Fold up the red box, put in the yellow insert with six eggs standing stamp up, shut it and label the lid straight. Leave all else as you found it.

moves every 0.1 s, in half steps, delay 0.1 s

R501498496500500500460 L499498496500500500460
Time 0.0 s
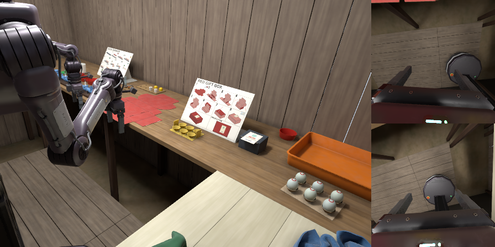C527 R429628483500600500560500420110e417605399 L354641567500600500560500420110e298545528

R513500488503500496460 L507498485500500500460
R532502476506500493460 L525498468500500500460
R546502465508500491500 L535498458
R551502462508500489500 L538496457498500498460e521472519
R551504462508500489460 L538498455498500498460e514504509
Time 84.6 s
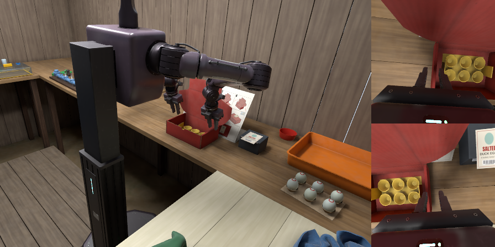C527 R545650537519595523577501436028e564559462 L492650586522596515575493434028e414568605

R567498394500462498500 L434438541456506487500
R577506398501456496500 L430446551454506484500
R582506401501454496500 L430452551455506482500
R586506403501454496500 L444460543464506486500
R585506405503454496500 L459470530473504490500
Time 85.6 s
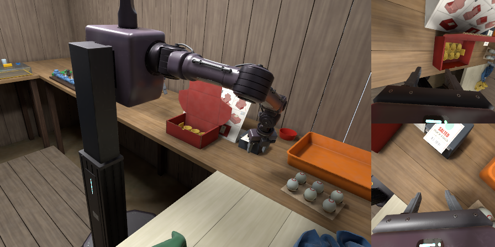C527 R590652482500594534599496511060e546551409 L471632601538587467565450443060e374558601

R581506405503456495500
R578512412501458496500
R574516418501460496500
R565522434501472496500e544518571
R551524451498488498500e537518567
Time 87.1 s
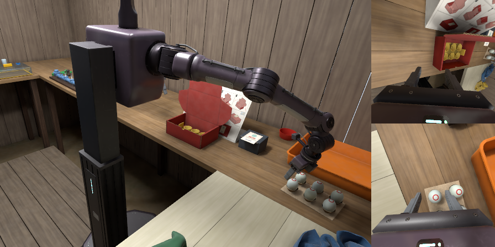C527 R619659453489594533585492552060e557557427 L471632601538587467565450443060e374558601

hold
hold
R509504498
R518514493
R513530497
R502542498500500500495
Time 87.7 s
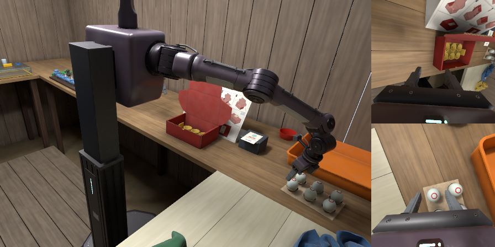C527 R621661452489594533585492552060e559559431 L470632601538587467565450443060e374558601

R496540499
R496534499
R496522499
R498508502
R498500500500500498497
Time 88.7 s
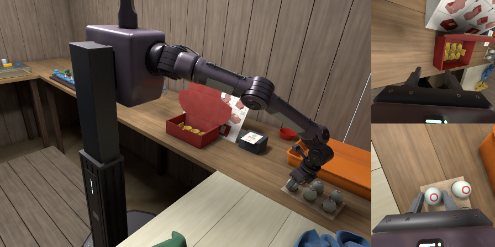C527 R622672451489593534585491552047e559567437 L470632601538587467565450443060e374558601

hold
R496496501500500500495
hold
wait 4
R494496501
R494494501
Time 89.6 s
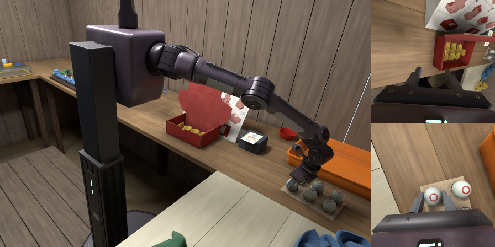C527 R622672452489594533585492552044e559566437 L471632601538587467565450443060e374558601

hold
hold
hold
R498438500
R492386507500502500500
R460394533
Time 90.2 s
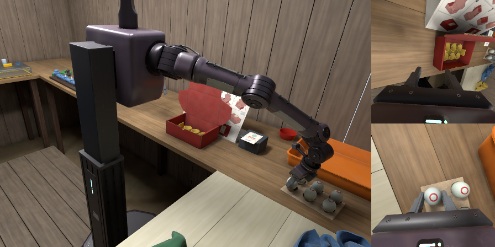C527 R622666452489594533585492552044e559562434 L471632601538587467566450443060e374558601

R429426565
R415456586
R408480597
R405490601
R405492601
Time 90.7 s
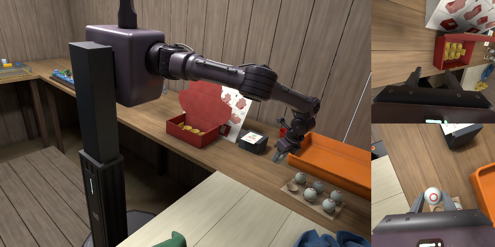C527 R604649470489594533586492551044e550552415 L470632601538587467565450443060e374558601

R406492599
R404490598
R404490596
R406492599
R406494597
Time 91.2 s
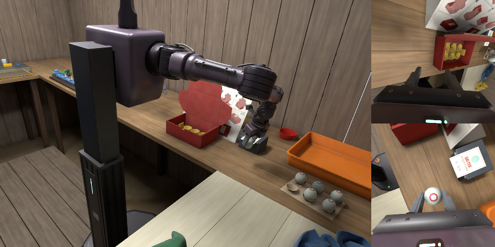C527 R578647497489594533586492551044e550552415 L470632601538587467565450443060e374558601

R406492599e537504559
R406492599
R408492597
R410496600
R413496602
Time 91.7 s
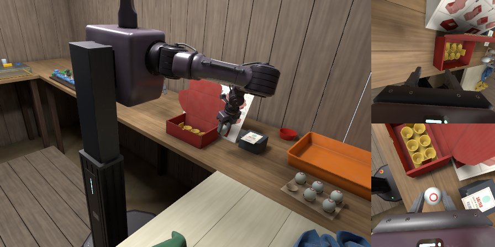C527 R552646525489594533586492551044e559554432 L470632601538587467565450443060e374558601

R417498605e523512623
R417498605e511512631
R417496605e499512633
R417498605
R419500606
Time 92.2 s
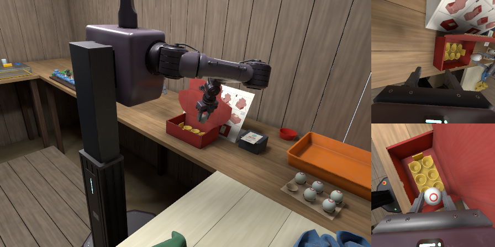C527 R528646555489594533586492551044e564558466 L470632601538587467565450443060e374558601

R422512600
R444552574
R471592543e461548557
R492594517e473542529
R504572503
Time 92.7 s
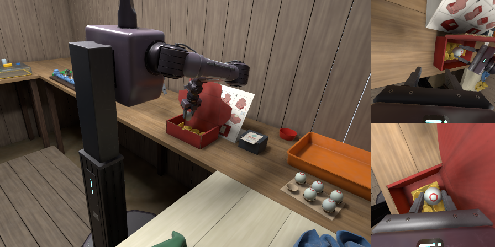C527 R510657578489594532586493551044e553567494 L470632602538587467565450443060e374558601

R505548495
R503528495
R503514496
R501506496
R501502496
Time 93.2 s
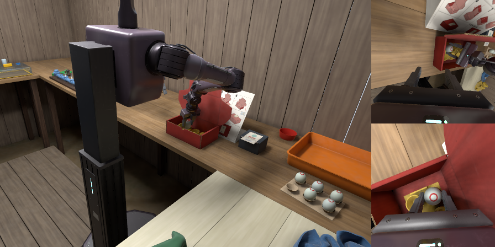C527 R510670579489594533586492551044e551573496 L470632601538587467565450443060e374558601

hold
hold
hold
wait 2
R503498495
hold
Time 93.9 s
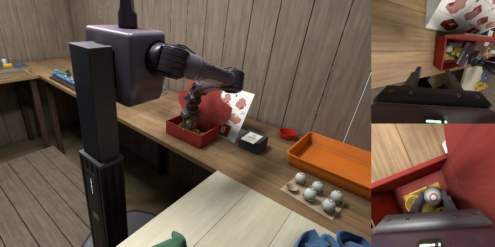C527 R511670579489594533586492551044e551574496 L470632601538587467565450443060e374558601

hold
R501498496500498500510
hold
hold
hold
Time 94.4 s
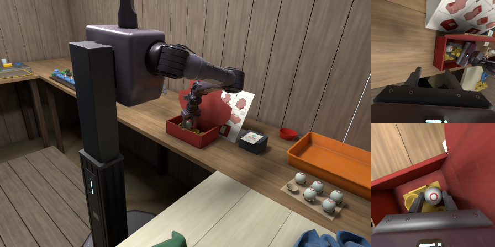C527 R511670579489594533585492552053e551573495 L470632601538587467565450443060e374558601

hold
R499464496
R496408491
R510392469e531446470
R542418437e539450439
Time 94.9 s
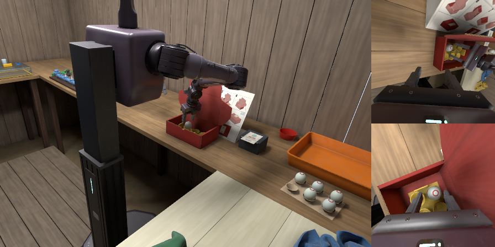C527 R511658577489594533585492552054e553569494 L470632602538586467565450443060e374558601

R567452414500502500500e542464409
R582480401500502502506e535474393
R589496398496502501500
R590498400496504501500
R587498398496504501500 L491500504
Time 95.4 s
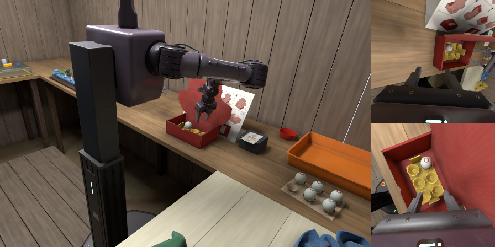C527 R532649553489594532586493550054e563559468 L470632601538587467565450443060e374558601

R585498397494504501500 L479500514
R577500394494504501500 L473498521
R563502384496504501500 L471498522
R547504375496504501500 L473498523
R535504370494504501500 L473498521
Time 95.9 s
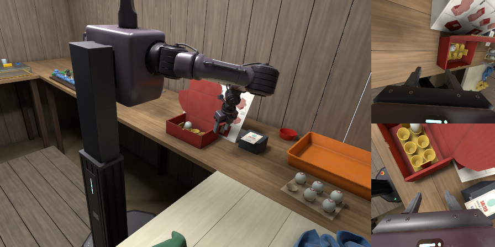C527 R553649523490595528588496547060e561556437 L464632606538587467565450443060e371557600

R544506378493504503500 L476498519
R566508391495504503500 L481500514e498492500
R588508404496504501500 L490500510
R598508412494506501500
R605508418494506501500
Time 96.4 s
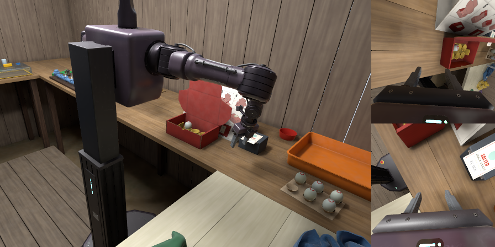C527 R572651492489596524590499543060e551552415 L460632610538587467565450443060e369556599

R608506424494504501500
R614506444494504501500
R622504472494504499500e546506571
R615508487496504499500e549504588
R604508489496504499500
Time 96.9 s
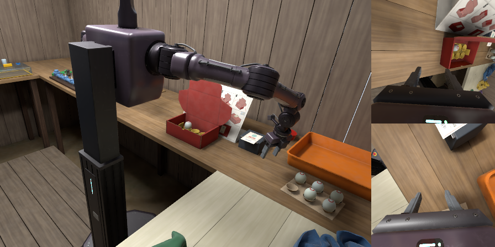C527 R604653478489597520592502540060e555553423 L460632610538587467565450443060e369555599

R589514484
R570518476496502499500
R552524468
R527518477
R508506491
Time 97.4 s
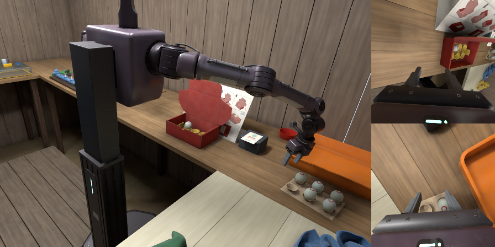C527 R625659472488598518593504538060e563559447 L460632610538587467565450443060e369555599

hold
R496496499500500498500
hold
hold
hold
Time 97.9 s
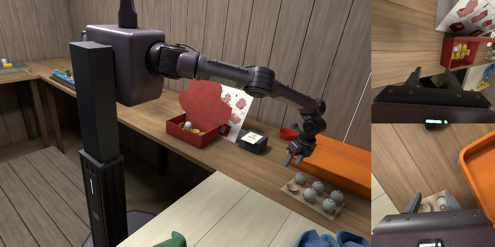C527 R625659471489598518593503538060e563560449 L460632610538587467565450443060e369555599

hold
R496498501
R491498502
hold
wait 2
B500499500
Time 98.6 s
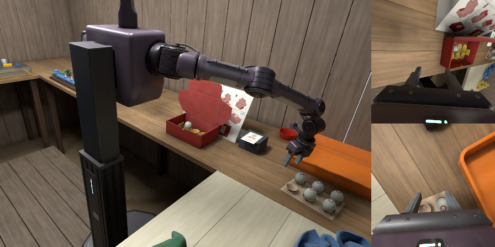C527 R625659472489598518593503538060e563560448 L460632610538587467565450443060e369555599

B500491500
B500478500
B500469500
R506506491 B500468500
B500476499
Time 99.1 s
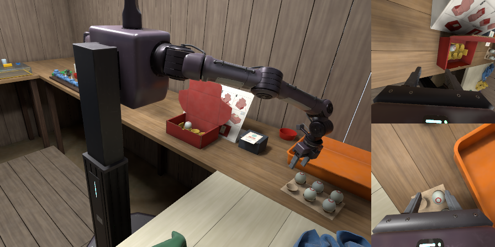C527 R632659466489598518593503538060e569560443 L467632604538587467565450443060e375555593

hold
hold
hold
hold
hold
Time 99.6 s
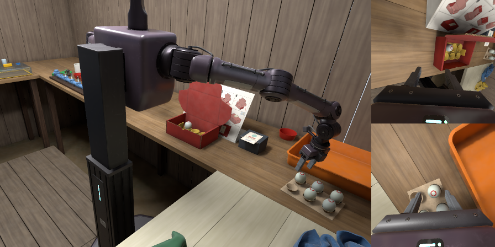C527 R635658464489598518593503538060e574559438 L469632602538586467565450444060e379555589

hold
hold
hold
L494500501
hold
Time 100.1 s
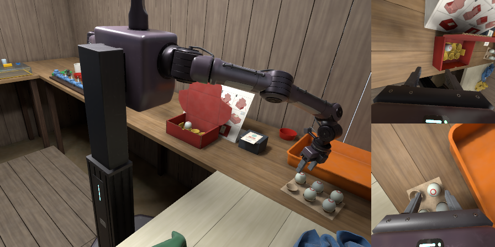C527 R636659462489598518593504538060e574560439 L471632601537587467565450443060e379555589

R496504501
R496532501
R496554501500500500495 L500498498
R496550499
R496536499
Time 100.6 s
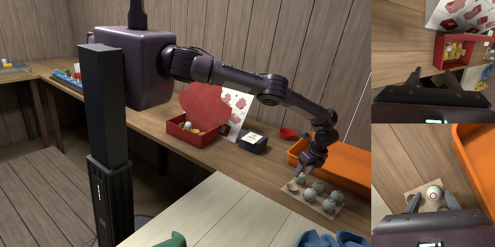C527 R635667463489598518593504538059e573565443 L471632601538587467565450443060e379555589

R496518499
R496506499
hold
hold
R496498501500500500495
hold
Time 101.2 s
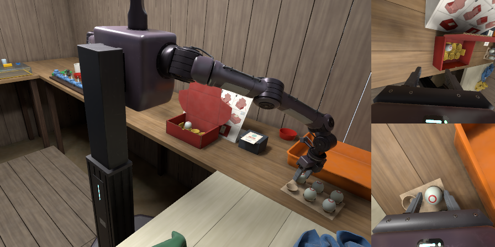C527 R635671463489598518593503538055e572569447 L471632601538587467565450443060e379555589

hold
hold
R495496497500500498495
hold
R496498499500500500495
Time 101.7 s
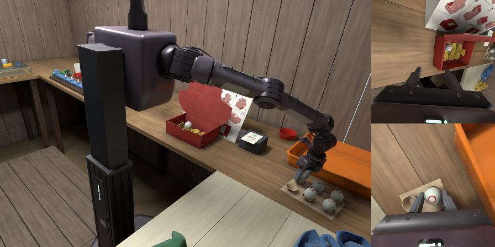C527 R635671463489598518593503538045e573569446 L471632601538587467565450443060e379555589

R496498499
L498500500
hold
R496498499500500500495
hold
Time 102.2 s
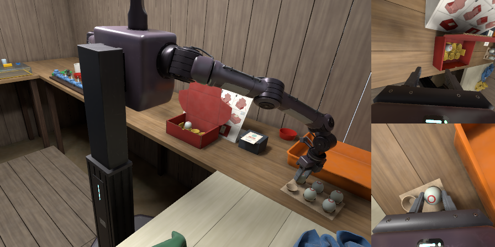C527 R635671463489598518593503538043e572569446 L471632601538587467565450443060e379555589

hold
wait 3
R495498497
hold
hold
R494444499
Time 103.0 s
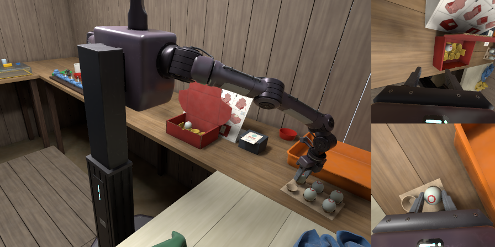C527 R635671463489598518593503538043e572569446 L471632601538587467565450443060e379555589

R489394502
R465394521
R437420546500498500500
R419452567500492500500
R406478578502488502500
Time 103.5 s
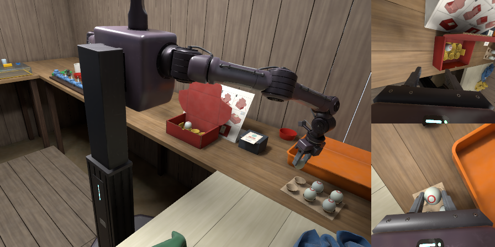C527 R629652468490598518592503538043e572555428 L471632601538587467565450443060e379555589

R401492583502488502500
R401494581500488500500
R400492579500486500500e506496509
R400490579502486500500e510496520
R399490581502486500500e514502532
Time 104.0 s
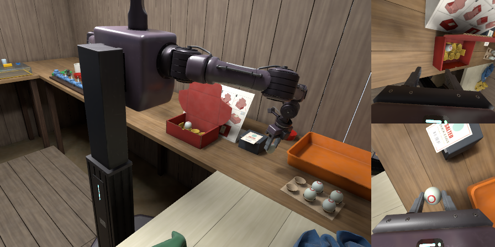C527 R602649490488598516587503549043e570554422 L471632601538587467565450443060e379556589

R399494581500488502500e515506544
R402494580500488502500e516506552
R404492580502486500500
R402494580502486500500
R400494577500488500500
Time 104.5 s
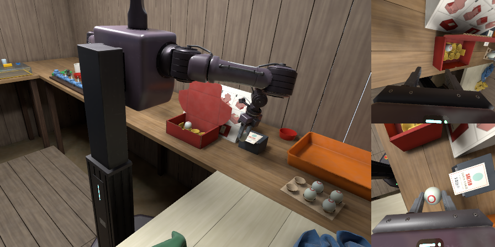C527 R574647512485598515580503560043e573554433 L471632601538587467565450443060e379555589

R400492577500488500500
R400494575500490500500e504508589
R395496570500494500500e498504596
R392498565
R391504561
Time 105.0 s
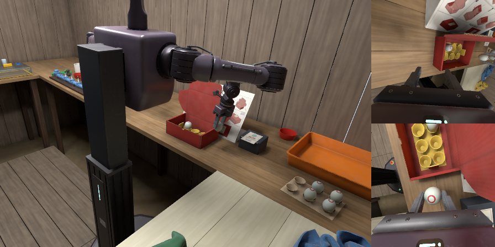C527 R546646534484598513574503567043e575557456 L471632601538587467565450443060e379556589

R396514556
R427550544
R462592525
R490594510
R504572501
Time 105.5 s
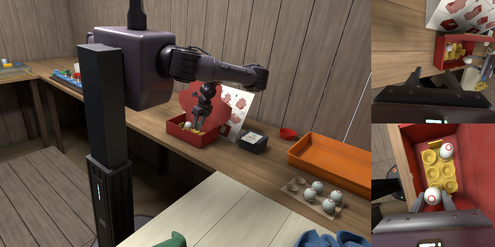C527 R523657548484598512574504567043e568567477 L470632601538587467565450443060e379556589

R505546497
R501528494502500500500
R501514496
R500508498
hold
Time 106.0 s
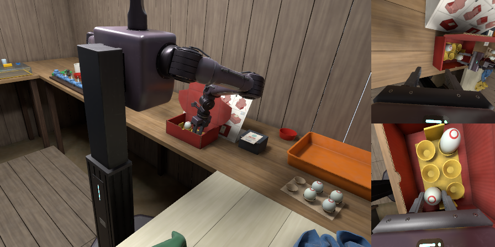C527 R523670548484598513574503567043e566573478 L470632601538587467565450443060e379556589

hold
hold
R503500495
R507502495500500500510
hold
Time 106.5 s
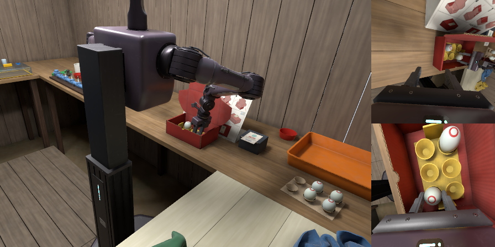C527 R524671548484598513574503567043e566573478 L470632601538587467565450443060e379556589

R503498496
hold
R499488496
R495440493
R501394486
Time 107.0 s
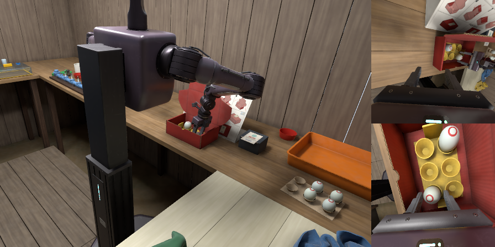C527 R524668547484598513574504567053e566573477 L471632601538587467565450443060e379556589

R533400460
R567430434
R591464419500506500500e527462401
R604486413500514500507
R603498409498518500500
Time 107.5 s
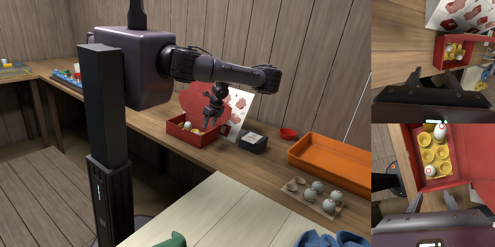C527 R540649533485598514576503565053e574561459 L471632601538587467565450443060e379556589

R596502404498520500500
R592504401500520498500
R592504401500520498500
R591504398500522500500
R591506398500522500500
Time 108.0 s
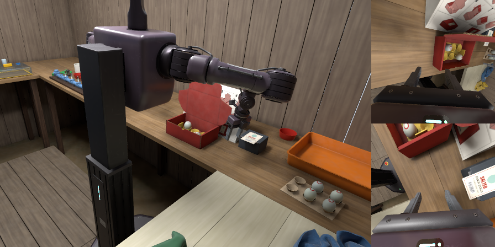C527 R567650507488598517587502549060e572557428 L471632601538587467565450443060e379556589

R592506401498522498500
R592506401498522498500
R590506400500522498500
R591504398500522498500
R591504398498522498500
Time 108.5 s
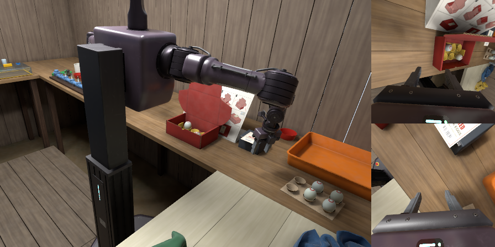C527 R593652479493598519596501529060e563553409 L471632601538587467565450443060e379556589

R590504400498520498500
R590504400500520498500
R590506400500522498500
R590512402498522498500
R587518408498520498500e523512536
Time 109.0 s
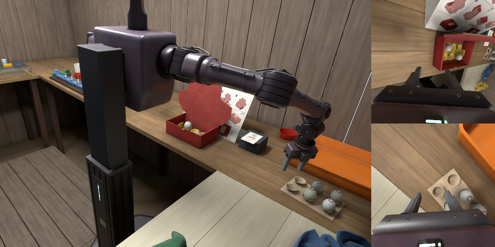C527 R620653451498598519600500509060e561553405 L471632601538587467565450443060e380556590

R570522429e529514547
R551522453
R523516476
hold
hold
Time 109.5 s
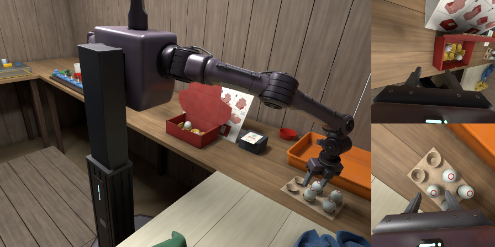C527 R634659437499598519600500502060e567557415 L471632601537587467565450443060e380555590

hold
R498528500500502500500
R500556498500502500495
R498554500
R498538500
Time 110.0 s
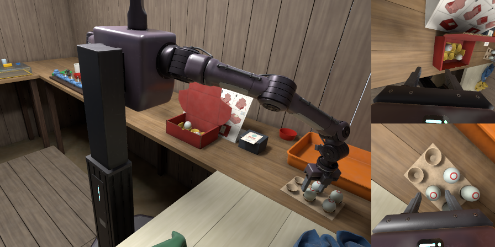C527 R634667437500598519600500501060e568560418 L471632601538587467565450443060e379555589

R496522497
R496508499500500500496
hold
hold
hold
R496498501500500498495
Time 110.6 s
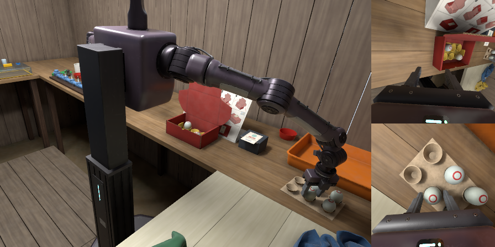C527 R634672437500598519600500501052e568563421 L471632601538587467565450443060e379555589

hold
R496498497500500500495
hold
R498498500500500500495
hold
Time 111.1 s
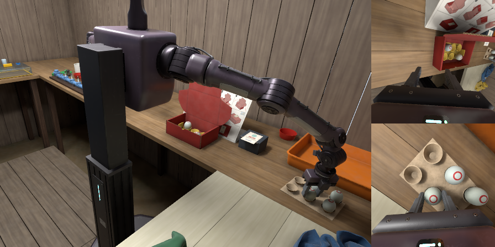C527 R634672437500598519600500501044e568563421 L471632601538587467565450443060e379555589

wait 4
R500498500
hold
hold
hold
R498442500
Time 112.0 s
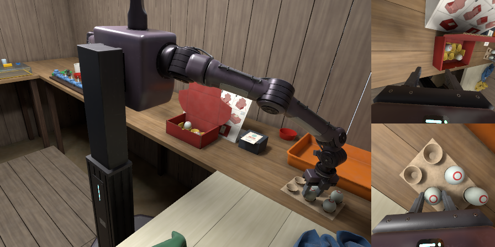C527 R634672437500598519600500501044e568563422 L471632601538587467565450443060e379555589

R493392505
R466394528
R439422559
R422454580
R414480590
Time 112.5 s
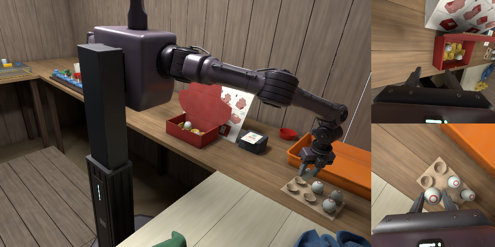C527 R626650446501598519600499501044e563553408 L471632601538587467565450443060e379555589

R411492594
R409494595
R409494593
R409492591
R409492593
